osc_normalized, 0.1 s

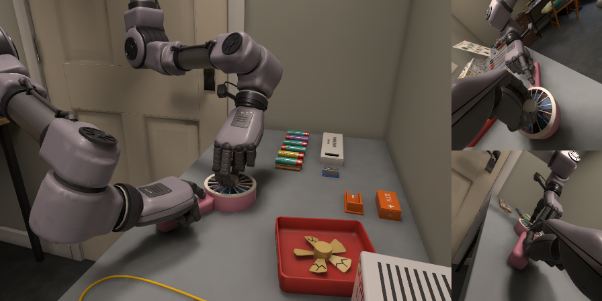R 425 6 7, -3 45 -89, 2 89 45, 0, tips 32 80 91, 26 110 121, 5 41 64, -11 38 58, -27 36 54. L 424 132 51, 0 -1 -100, -30 95 -1, 24, tips 16 -25 124, 22 -65 125, 5 -63 125, -12 -43 56, -28 -40 51. Base. Camera 807 -284 343, -64 67 -38, 73 69 0

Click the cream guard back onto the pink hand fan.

[0.000, 0.000, 0.000, 0.000, 0.000, 0.000, 1.00, 0.000, 0.000, 0.000, 0.000, 0.000, 0.000, 0.000, 0.000, 0.000, 0.000, 0.000, 0.000, 0.000, 0.000, 0.000, -0.001, 0.000, 0.032, 0.000, 0.000, 0.000, 0.81, 0.000, 0.000, 0.000, 0.000, 0.000, 0.000, 0.000, 0.000, 0.000, 0.000, 0.000, 0.000, 0.000, 0.000, 0.000, 0.000, 0.000, 0.000]
